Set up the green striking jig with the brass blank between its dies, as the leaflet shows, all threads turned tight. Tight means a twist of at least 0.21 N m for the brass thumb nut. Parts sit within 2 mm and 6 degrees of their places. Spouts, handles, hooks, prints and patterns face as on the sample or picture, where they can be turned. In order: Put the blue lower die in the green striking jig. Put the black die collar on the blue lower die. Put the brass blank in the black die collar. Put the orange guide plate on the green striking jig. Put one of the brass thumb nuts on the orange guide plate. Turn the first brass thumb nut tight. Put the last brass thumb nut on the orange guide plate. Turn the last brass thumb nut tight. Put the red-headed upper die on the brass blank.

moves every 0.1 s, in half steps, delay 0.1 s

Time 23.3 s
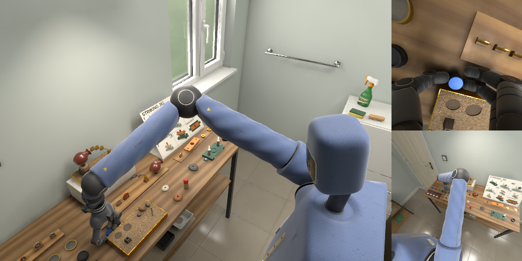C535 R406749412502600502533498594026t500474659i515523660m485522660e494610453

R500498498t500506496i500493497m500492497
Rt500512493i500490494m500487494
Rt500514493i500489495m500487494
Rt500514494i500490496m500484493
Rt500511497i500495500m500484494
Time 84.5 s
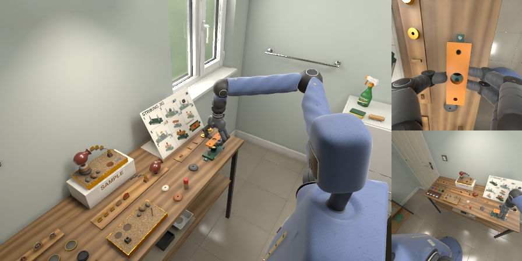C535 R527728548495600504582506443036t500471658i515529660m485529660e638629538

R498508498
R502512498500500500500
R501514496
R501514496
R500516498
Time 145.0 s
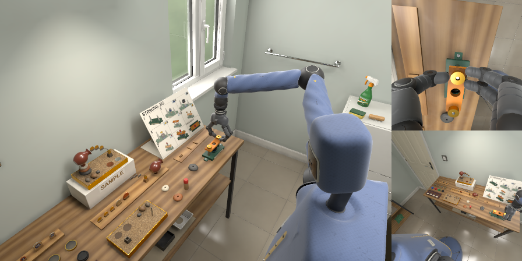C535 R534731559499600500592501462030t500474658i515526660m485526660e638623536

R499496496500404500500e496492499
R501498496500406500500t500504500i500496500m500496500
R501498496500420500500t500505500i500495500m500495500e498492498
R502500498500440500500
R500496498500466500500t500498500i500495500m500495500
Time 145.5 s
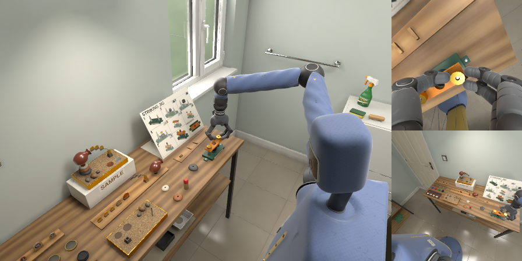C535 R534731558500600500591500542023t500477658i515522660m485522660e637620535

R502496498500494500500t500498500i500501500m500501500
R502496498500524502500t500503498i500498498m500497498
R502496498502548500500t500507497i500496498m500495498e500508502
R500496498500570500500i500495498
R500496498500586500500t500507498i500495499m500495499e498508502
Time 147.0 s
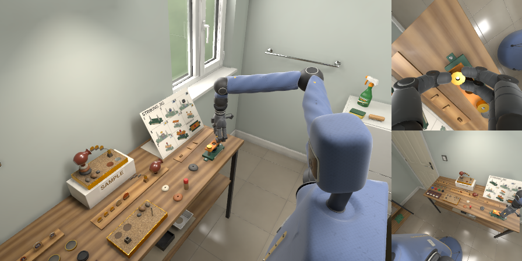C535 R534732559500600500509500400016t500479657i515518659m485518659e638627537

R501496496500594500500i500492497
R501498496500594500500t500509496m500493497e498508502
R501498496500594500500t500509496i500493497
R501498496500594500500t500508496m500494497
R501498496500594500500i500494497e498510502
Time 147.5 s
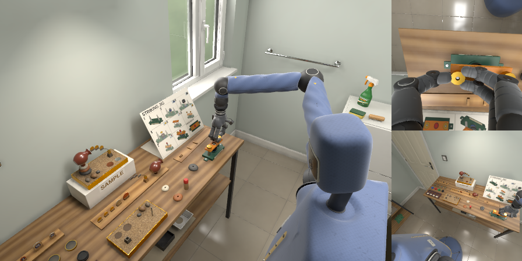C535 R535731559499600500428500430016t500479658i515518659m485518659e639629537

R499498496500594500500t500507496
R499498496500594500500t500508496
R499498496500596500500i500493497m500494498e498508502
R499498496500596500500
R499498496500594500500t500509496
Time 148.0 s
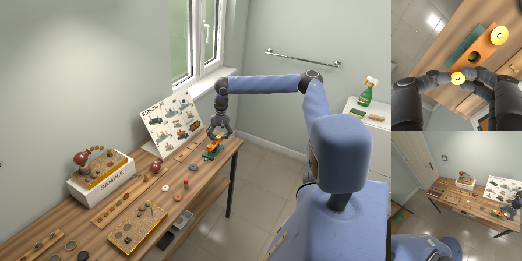C535 R535731559500600500401499512016t500479658i515518659m485518659e640631538

R500498498500594500500m500494497e498508502
R500498498500590500500
R500498498500578500500
R500498498500560500500e496502501
R500498498500534500500
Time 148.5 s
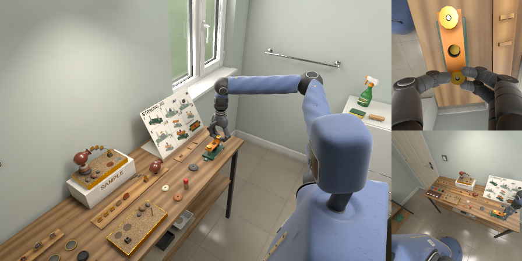C535 R535732558500600500440500580016t500479658i515518659m485517659e640632538

R500496498500512500500
hold
hold
Rt500505498i500496499m500497499
R500498498500496500500t500500499i500499500m500499500
R500498498500490500500t500498500i500501500m500501500
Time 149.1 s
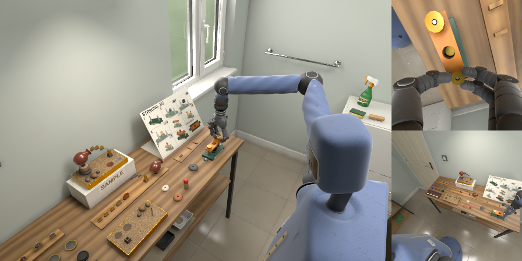C535 R535732558500600500448500585017t500478658i515518659m485518659e640632538

R500496498500482500500t500497500i500503500m500503500
R502496498500466500500t500497500i500504500m500504500
R502496498500448500500t500496500i500506500m500506500
R502494498500428500500m500506500e498498500
R502494498502410500500t500499500
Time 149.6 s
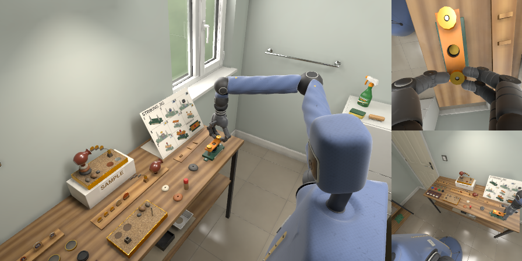C535 R535731559499600500424500565027t500473658i515523660m485523659e640632538

R500494498502404500500e498490498
R500496498500404500500m500500501
R500494498500404500500
R502498498500402500500e500498500
R500498498500404500500
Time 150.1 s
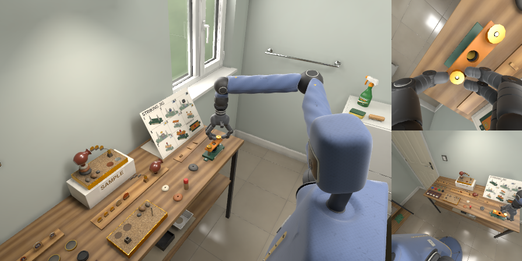C535 R535731559500600500402500480030t500473658i515525660m485525660e639630538

R500496498500404500500e496492499
R500496498502402500500
R500496498502404500500e496492499
R500496498500404500500
R498496498500404500500e494492499
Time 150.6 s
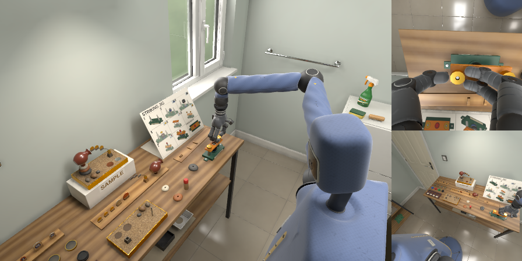C535 R535731559500600500456500410030t500473658i515525660m485525660e639627537

R500496498500404500500
R499496496500404500500
R499496496500404502500e498494498
R500496498500404502500
R502496498502404500500
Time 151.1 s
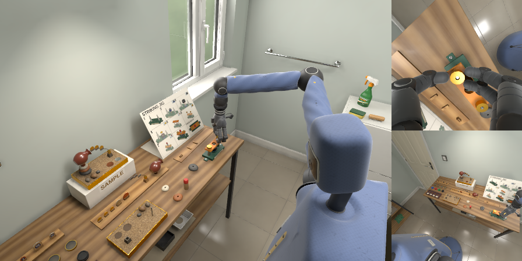C535 R534731559499600500544500410030t500473658i515525660m485525660e638625537

R499498496502402500500e494492499
R499498496500402500500
R499496496500404500500e496490499
R499498496500404500500
R501498496500402500500e498492498
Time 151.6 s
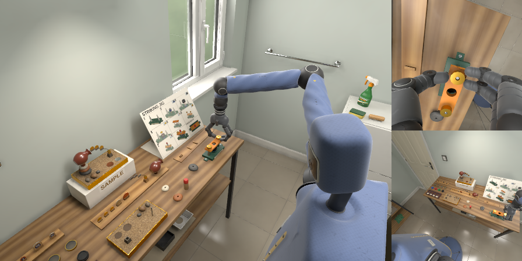C535 R534731559500600500598500479030t500473658i515525660m485525660e637622536

R501498496500406502500t500504501i500496501m500496500
R499496496500420502500t500505501m500495500e500494498
R502498498500440500500t500505500i500495500m500495500
R502496498502468500500t500504500i500495500m500495500
R502496498502494500500t500501499i500498499m500498499
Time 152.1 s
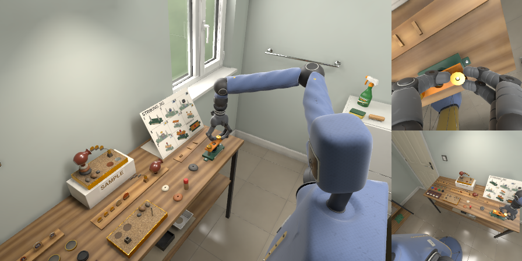C535 R534732559500600500587500549021t500477659i515521660m485521660e637620535

R502496498500522500500t500505496i500495497m500495497
R502498498500548500500t500510493i500492495m500492495
R500498498500572500500i500493496e496508503
R500496498500588500500t500509496i500494498m500493498
R502494498500594500500t500510496i500493498m500492497
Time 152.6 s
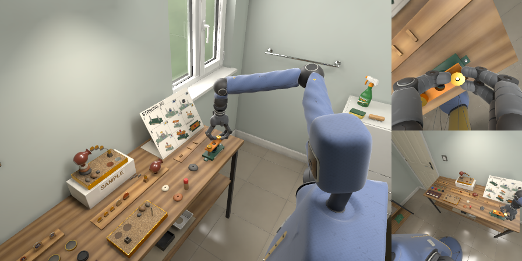C535 R534732559500600500599500512017t500479657i515518658m485518659e637622536

R502494498500594500500t500511495i500492497m500491496e503512504
R502496498500594500500m500491496
R502496498500596500500
R502496498500594500500t500510495i500493497m500492497e503512504
R502496498500594500500t500509495
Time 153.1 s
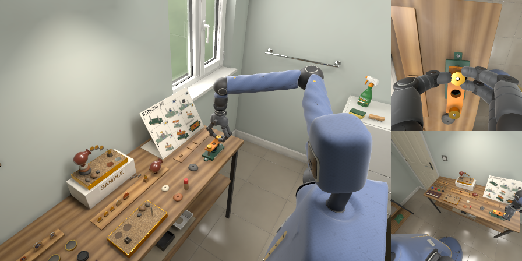C535 R534732559500600500571500430016t500479658i515517659m485518659e638625537

R499496496500594500500t500509496i500494497m500493497
R500496498500594500500t500508496e498510502
R502496498502594500500
R501496496502594500500i500494498
R499496496500594500500e498508502
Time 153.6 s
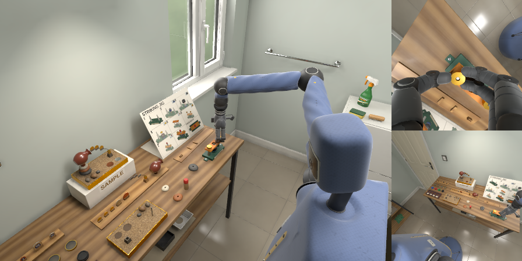C535 R535732559500600500491500400017t500479658i515518659m485518659e639628537

R499496496500594500500
R499496496500594500500
R499496496500594500500m500494497e498508502
R500496498500594500500
R499496496500594500500
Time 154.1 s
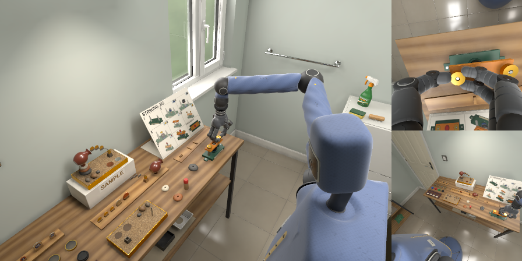C535 R535732559500600500417500444017t500479658i515518660m485518659e639629538

R499496496500594500500e498510502
R498496498500596500500
R498496498500596500500e496506503
R500496498500594500500
R498496498500592500500
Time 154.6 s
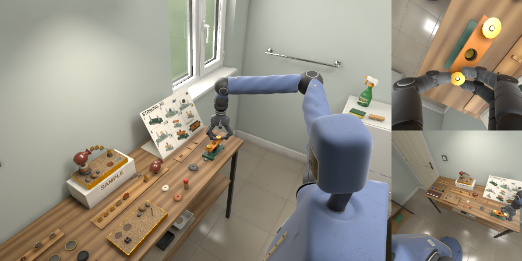C535 R535732558500600500405500530017t500479658i515518660m485518659e640631538

R498496498500592500500e500508502
R500496498500578500500
R500496498500560500500
R500496498500534500500
hold
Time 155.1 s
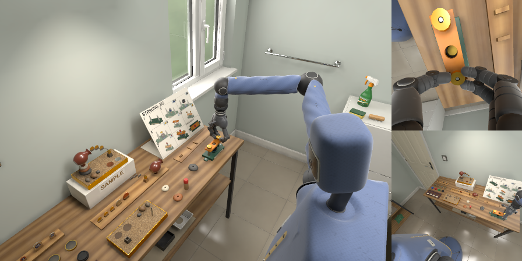C535 R534732558500600500446500584017t500479658i515517659m485518659e640633538

R500496498500502500500
hold
hold
Rt500506497i500496498m500496498
R500496500500496500500t500502499i500499499m500498499
R500496500500490500500t500499500i500501500m500501500
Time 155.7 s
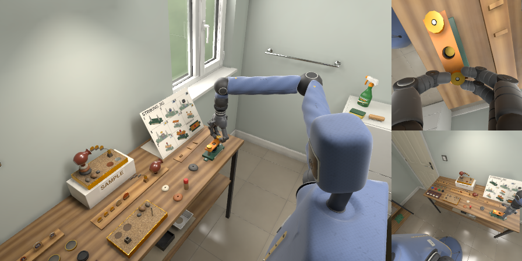C535 R534732558500600500448500585017t500478658i515518659m485518659e640633538

R500496498500482500500t500498500i500502500m500502500e498492498
R502496498500464500500t500497500i500503500m500504500
R502494498500448500500t500496500i500504500m500505500
R502494498500428500500t500496500i500506500m500506500
R502494498500412500500t500498500m500504500e500498500
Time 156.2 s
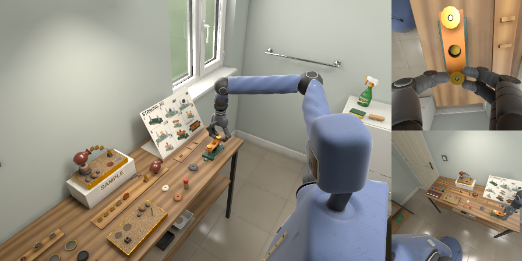C535 R534731558499600500419500558027t500473658i515522660m485523659e640632538

R502496500500406500500
R502496500502406500500t500501500e496492499
R500498498502404500500
R500496498500404500500
R500496498500404500500e494492499
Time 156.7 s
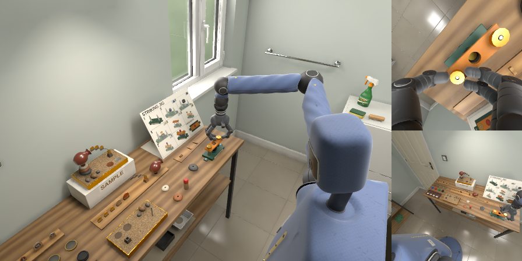C535 R535731559500600500404500473030t500473658i515525660m485526660e639630538

R500496498500404500500
R499494496500406500500
R502498498500404500500e500498500
R500498498502404500500
R500496498502404500500e496492499
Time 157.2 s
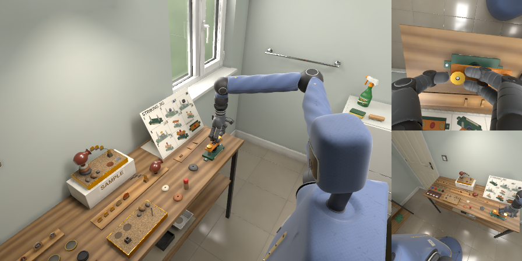C535 R535731559500600500462500408030t500473658i515525660m485526660e639628537

R497496496500404500500
R498496498500404500500e498492498
R500496498500404502500
R499496496500404500500e498492498
R501498496500404500500
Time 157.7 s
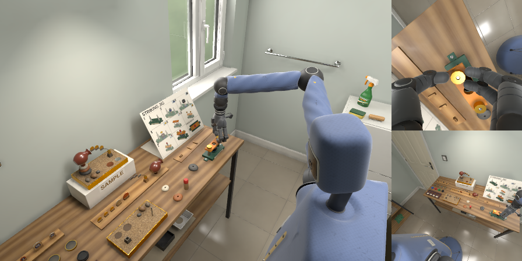C535 R534732559500600500550500413030t500473658i515525660m485526660e638625537

R499496496502406500500e496492499
R499496496502404500500
R499496496500404500500e496490499
R499498496500406500500
R502498498500404500500e498492498
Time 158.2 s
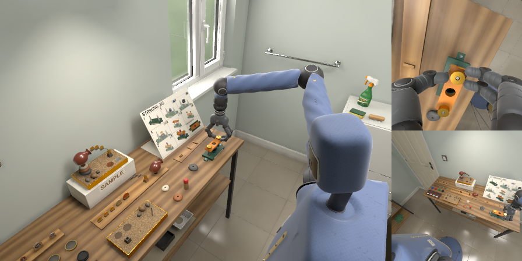C535 R534732559500600500599500485030t500473658i515525660m485526660e637622536

R502498498500408500500t500504500i500496500m500497500
R499496496500422502500t500505500m500496500
R501498496500440500500i500496500e500496498
R502498498500466500500t500498500i500496500m500496500
R502496498500494500500i500496500m500496500
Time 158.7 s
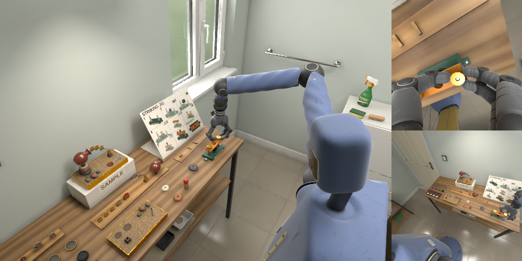C535 R534732559500600500589500547022t500476659i515521660m485522659e637620535

R502496498500522500500t500499500i500501500m500501500
R500496498500548500500t500505498i500498499m500498499
R500496498500572500500t500509496i500495497m500495497e499510504
R500498498500590500500t500511494i500492496m500492496
R502496498500596500500t500511495i500491496m500491496e501514504
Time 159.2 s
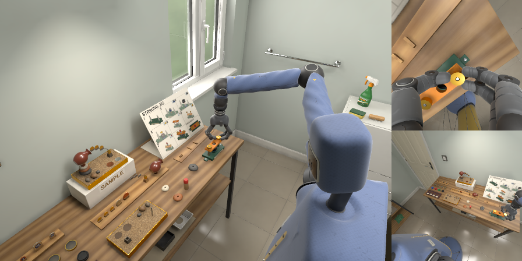C535 R534732559500600500600500498019t500478657i515519659m485520659e637622536

R502496498500598500500
R502496498500598500500t500512495i500491496m500490496e503514504
R502496498500598500500
R499496496502598500500e496508503
R499496496500598500500
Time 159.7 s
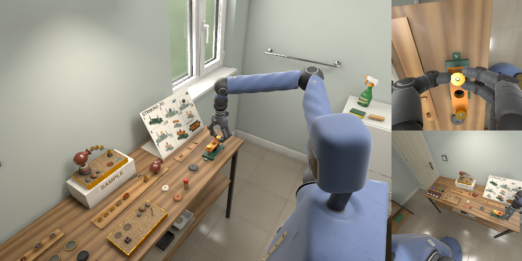C535 R534732559500600500558500419018t500478658i515518659m485520659e638625537

R499496496500596500500
R500496498500598500500e501514504
R500496498500598500500
R499496496500598500500e498508502
R499496496500596500500
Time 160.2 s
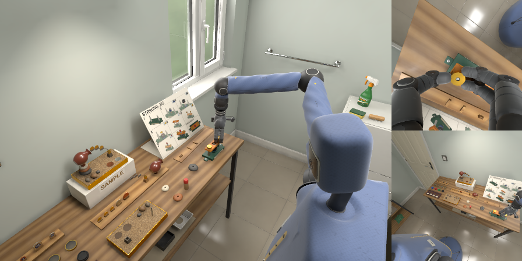C535 R535732559499600500471500404018t500478658i515518659m485520659e639628537

R499496496500596500500
R498496498500596500500e496508503
R498496498500594498500
R498496498500594500500
R498496498500594500500e500508502
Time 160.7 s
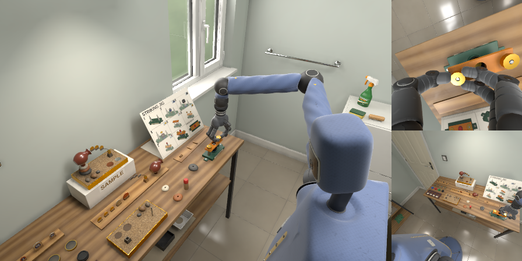C535 R535732559500600500407500463018t500478658i515518659m485519659e640631538

R498496498500594500500
R498496498500594500500e498508502
R498496498500594500500
R498496498500592500500e498508502
R498496500500594500500
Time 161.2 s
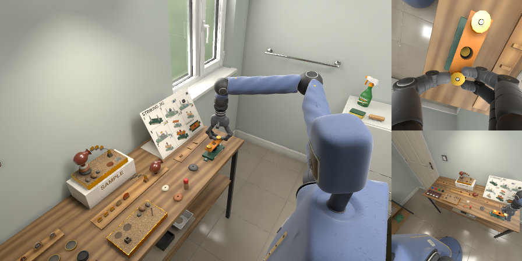C535 R535732558500600500412500548018t500478658i515518659m485519659e639632538

R500496500500584500500e496502501
R500496500500568500500
R500494500500544500500
hold
R500496500500504502500
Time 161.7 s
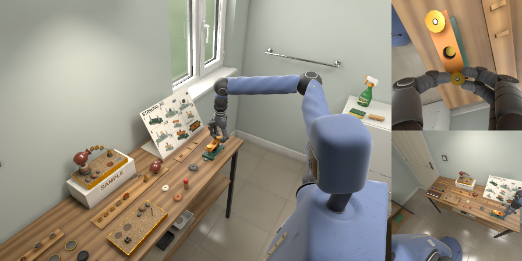C535 R534732558500600500448500585018t500478658i515518659m485519659e639633538

hold
Ri500491496
Rt500506497i500496498m500495498
Rt500499500i500499500m500500501
R500496500500492500500t500498500i500502500m500502500
R502496500500484500500t500498500i500503500m500503500
R502496500500472500500t500497500i500504500m500504500
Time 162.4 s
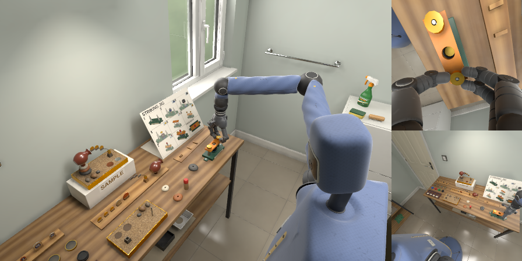C535 R534732558500600500446499584022t500475658i515519659m485520659e640633538

R502494498500456500500m500503500
R502494498500436500500i500502500e496492499
R502494498500416500500i500502500m500502500
R500494498500408500500i500502500
R500496498500406500500i500502500e496496501
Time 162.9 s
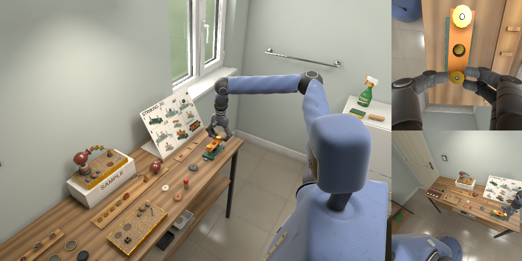C535 R535731559499600500409500541028t500473658i515523659m485524659e640632538

R502496498500404500500
R500496498502404500500e496492499
R500498498502404500500
R500496498500404500500
R500496498500404500500e496492499
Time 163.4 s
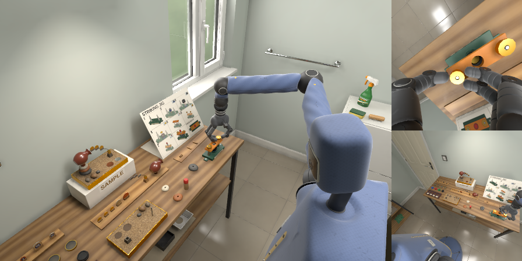C535 R535732559500600500411500453030t500473658i515525660m485525660e639630538

R500496498500404500500
R500494498500404500500
R500496498500404500500e498496500
R500498498500404500500
R499496496502404500500e498492498
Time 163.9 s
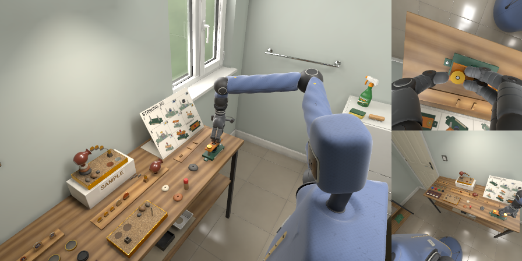C535 R534731559500600500482500402030t500473658i515525660m485525660e638627537

R499498496502404502500
R500496498500404502500e498492498
R500496498500404500500
R499496496500404500500
R499496496500406500500e496494499
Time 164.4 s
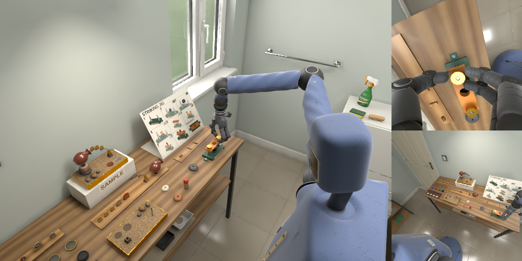C535 R534731559500600500567500425030t500473658i515525660m485525660e638625537

R500496498502406500500
R499496496502404500500e493488497
R501498494500404500500
R501498496500402500500t500502500
R502498498500414500500t500506500i500496500m500496500e498492498
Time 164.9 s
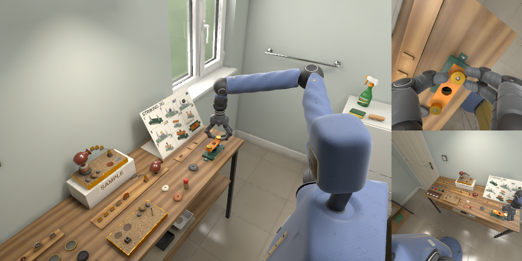C535 R534732559500600500600500506030t500473658i515525660m485525660e637622536

R502498498500432500500
R499496496500456500500i500496500m500496500
R501498496500482500500t500498500i500496500m500496500
R502498498500512502500t500500499i500499500m500498500
R502498498500538502500t500506497i500496498m500495498
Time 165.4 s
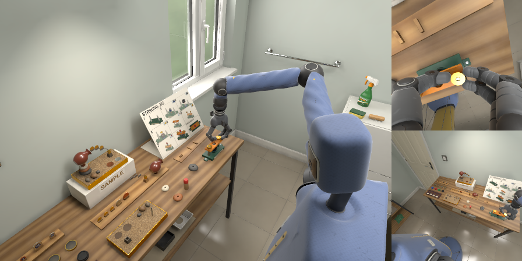C535 R534732559500600500588500547022t500476659i515520660m485521660e637621536

R500498498500562500500t500511494i500494496m500492496e498506502
R500496498500584498500t500509496i500495498m500494497
R500494500500596500500t500509496i500494498m500493497
R502496500500598500500t500509495i500493497m500492496e503514504
R502496500500598500500
